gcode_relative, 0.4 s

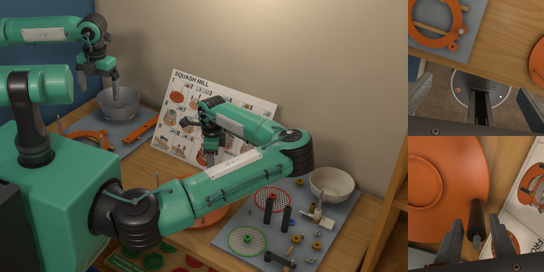R 584 -201 98, 0 0 -100, 93 38 0, 33. L 482 137 328, 0 0 -100, 0 -100 0, 110. Base. Camera -575 -683 1108, 74 33 -58, 42 -91 3

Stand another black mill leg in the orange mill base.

T1 G91 G1 X-0.5 Y-1.4 Z11.0 A0.0 B0.0 C0.0 S38.7
